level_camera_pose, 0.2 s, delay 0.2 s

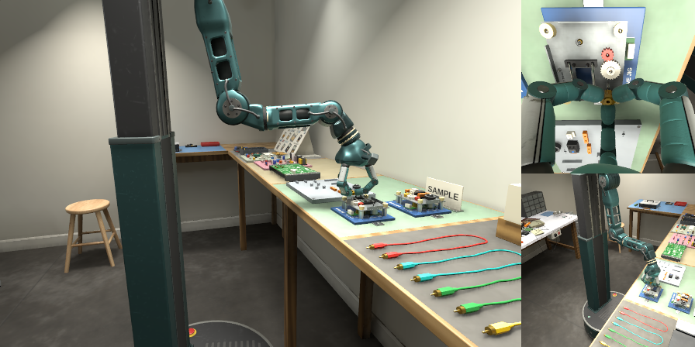R 256 241 828, -1 100 0, -96 0 27, 13, tips 0 -15 135, 13 7 135, -13 7 135. Base. Camera 277, 0 20 98, 100 2 0
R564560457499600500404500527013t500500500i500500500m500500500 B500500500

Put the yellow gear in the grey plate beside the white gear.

R564561455499600499403500526000t500505497i494496496m506496496
